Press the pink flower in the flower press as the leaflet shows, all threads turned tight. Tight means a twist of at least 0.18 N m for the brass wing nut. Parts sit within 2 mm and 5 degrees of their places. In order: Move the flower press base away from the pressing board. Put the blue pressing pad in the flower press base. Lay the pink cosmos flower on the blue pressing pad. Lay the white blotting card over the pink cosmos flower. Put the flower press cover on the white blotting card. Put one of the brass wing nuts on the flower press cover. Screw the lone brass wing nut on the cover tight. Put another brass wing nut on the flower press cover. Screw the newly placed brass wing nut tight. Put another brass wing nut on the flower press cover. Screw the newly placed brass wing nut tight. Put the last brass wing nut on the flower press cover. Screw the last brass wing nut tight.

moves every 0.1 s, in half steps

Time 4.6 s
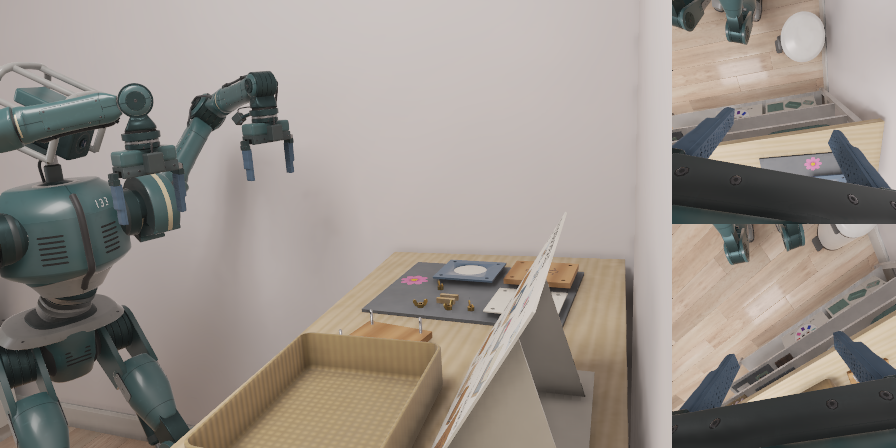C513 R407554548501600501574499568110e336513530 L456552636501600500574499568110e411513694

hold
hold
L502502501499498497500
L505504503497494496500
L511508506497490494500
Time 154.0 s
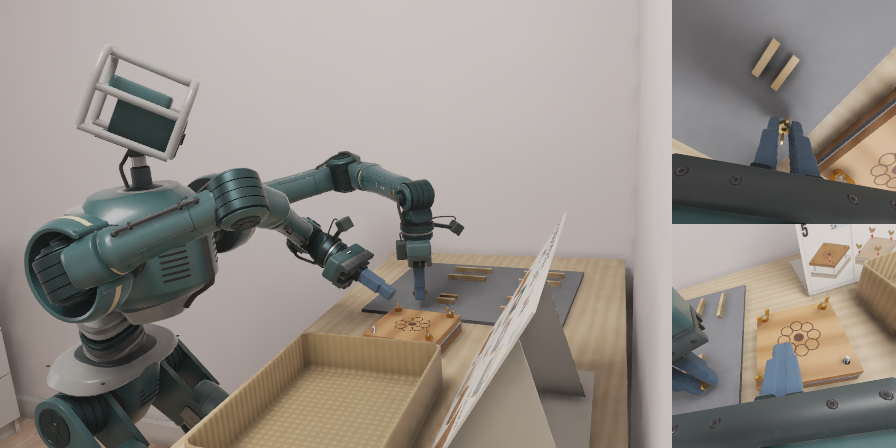C513 R518601542574550456449500414000e456542502 L535613569500600500492500400013e501555636

L495458493500514500500
R500502500 L492424485500524500500
L489402478500534500500
R499504502 L484400471500544500500
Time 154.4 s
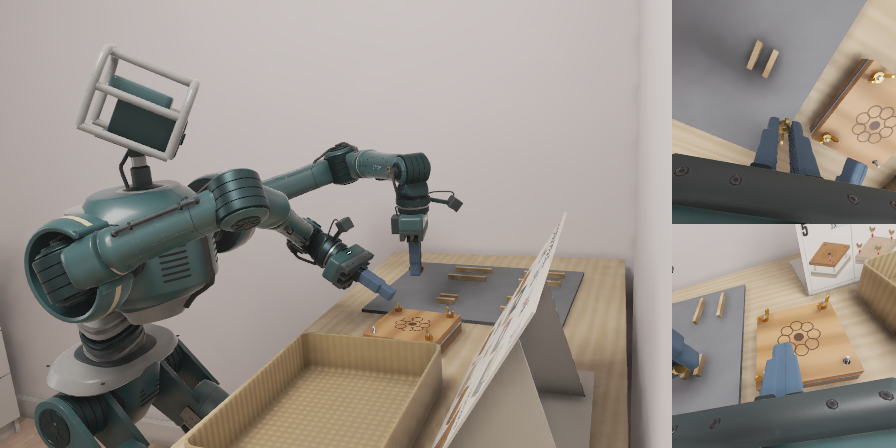C513 R518602542574550456449500414000e456542502 L533597566500600500473500404013e501550634

R499504502 L478412465499554502500
R500506500 L474432456499570502500
R500508500 L470454447499584502500e503476456
R499508502 L467474443499588502500
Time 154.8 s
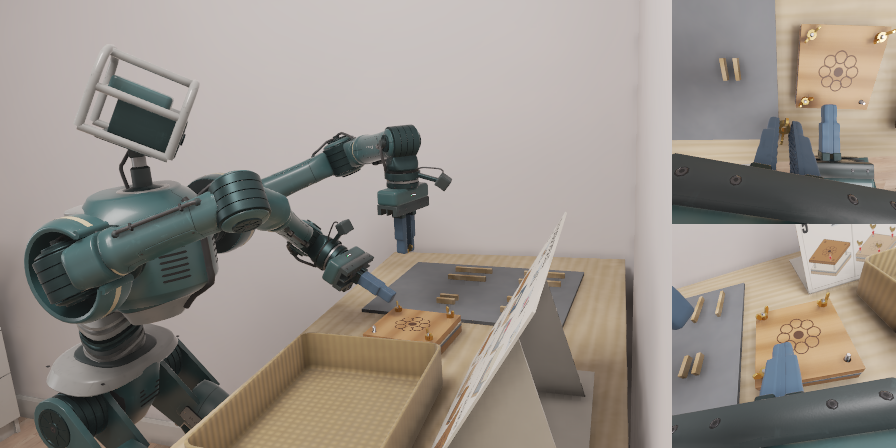C513 R518603542574550456449500414000e457543502 L527584556500600500427500432013e501543626

R499508502 L465488442499590502500
R501508503 L464498444499590502500
R501508503 L466502445499590502500
R499506502 L468504446497588501500
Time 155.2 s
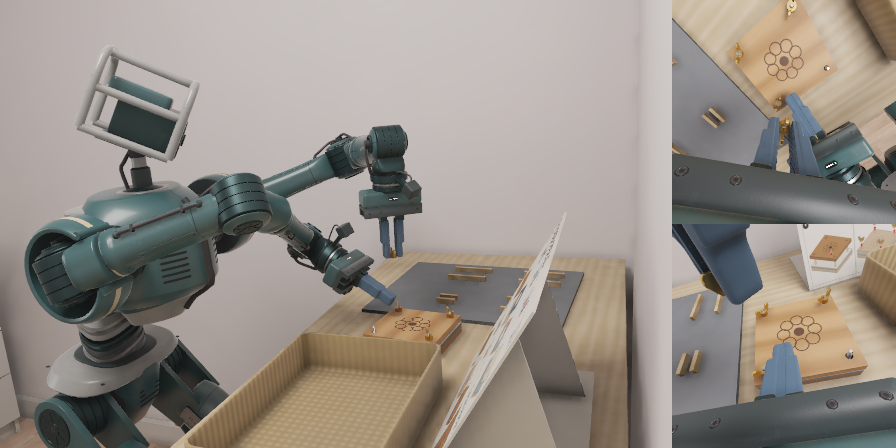C513 R518605543574550456449500414000e457544503 L519583544500600501400500490013e503543616

R500506500 L469508449497584501500
R499508502 L469516449499584502500
R499508502 L469524449499582502500e503508456
R500506500 L473538458499568502500
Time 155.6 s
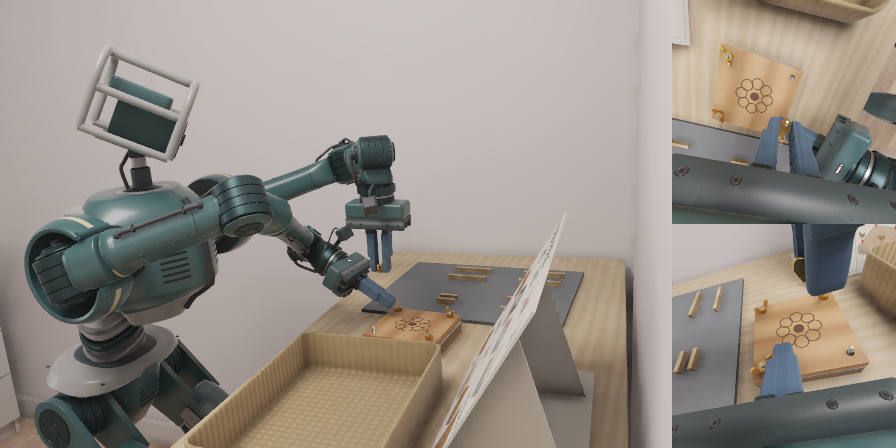C513 R518606543574550456449500414000e457545503 L513587533500600501412500548013e504545607

R500504500 L477548467497554501500
R500504500 L484556475497540501500
R500504500 L487558482499530502500
R500510500 L493550487500522500500
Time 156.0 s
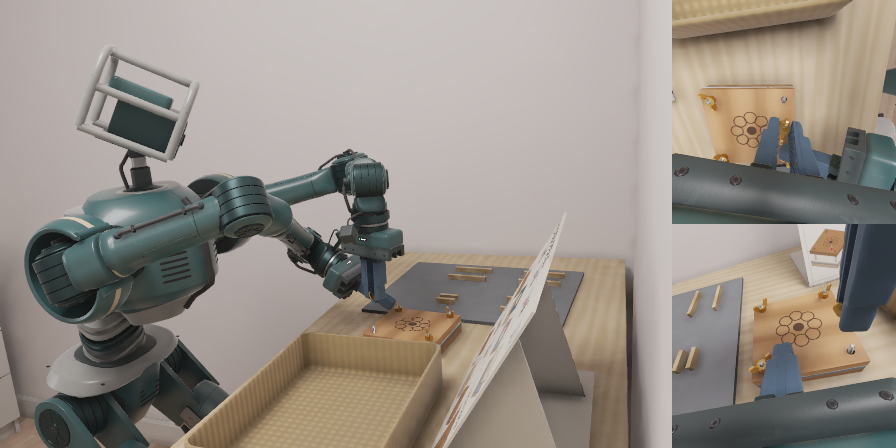C513 R518607543575550456449500414000e457546503 L509599528500600500429499571013e505551603

R500516500e506522497 L495538493500514500500
R500520500e508530493 L497522496500506500500
R500522500e506526497 L498514499
R499526502e504524500 L500508500
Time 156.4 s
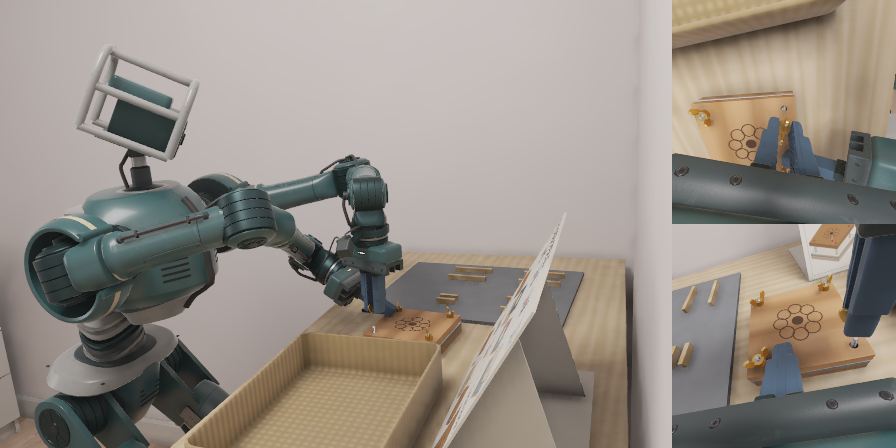C513 R518611543575549455449500414000e459550503 L509603528500600500432500574013e505554602

R499528502502500501500e504520502 L500506500
R497536501
R497540501 L503504499
R496542500
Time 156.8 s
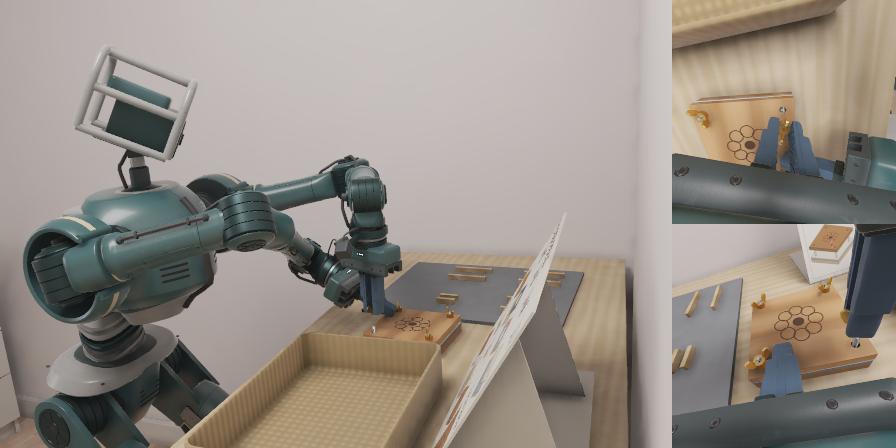C513 R519611543576546455448501414000e459552503 L509604527500600500432500574013e505554602

L504504500
hold
hold
R496542503
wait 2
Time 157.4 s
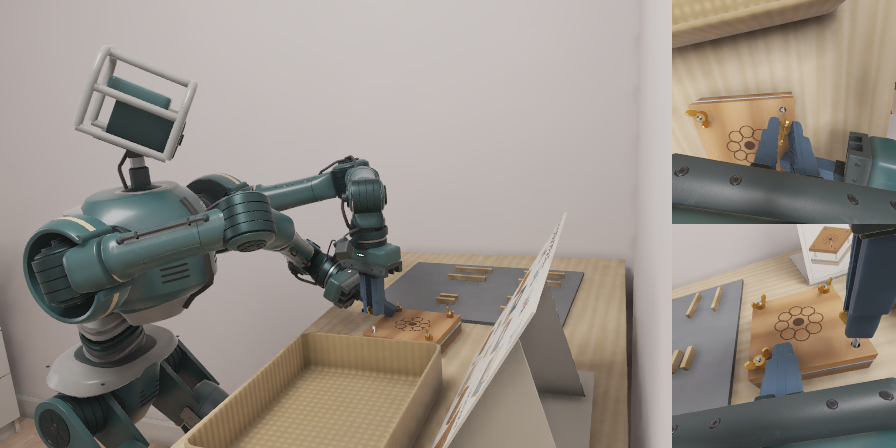C513 R519611543577545454448501414000e459552504 L509604528500600500432500574013e505554602

L507502499
hold
hold
hold
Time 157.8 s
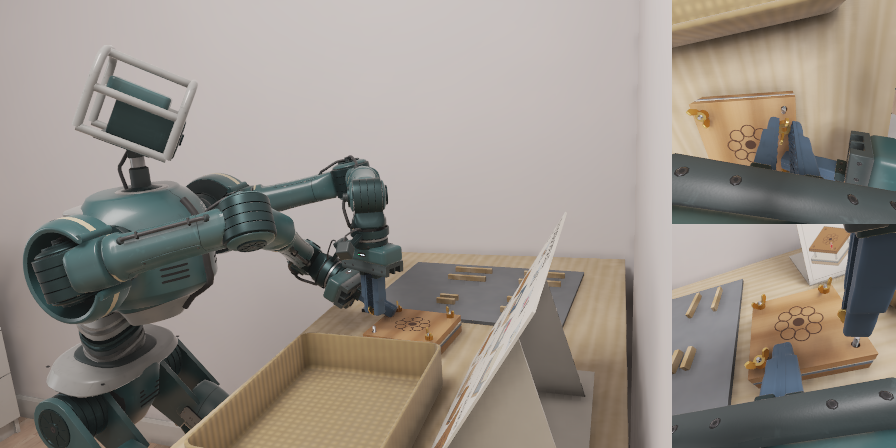C513 R519611543577545454448501414000e459552504 L509604528500600500432500573013e505554602

L504508497500502500500
L503514495
L499520493498500499500
L499524493
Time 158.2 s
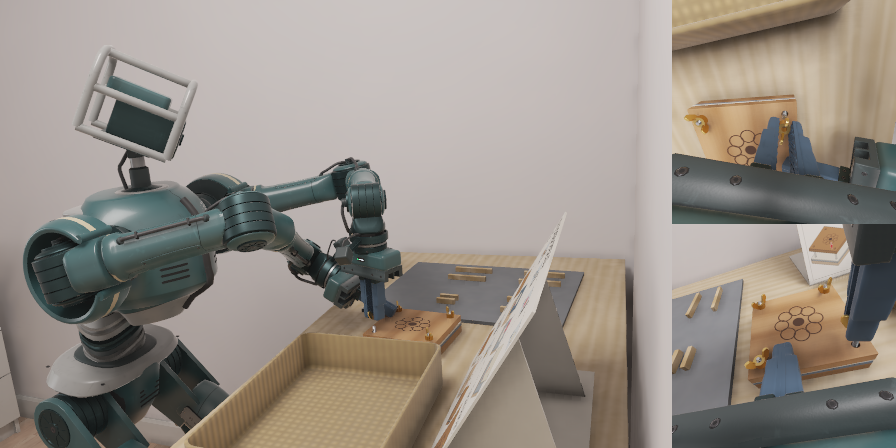C513 R519611543577545454448501414000e459552504 L509607527501600500433501574013e505555602

L501522494
L504518497500500500500
L504514500
L504512500
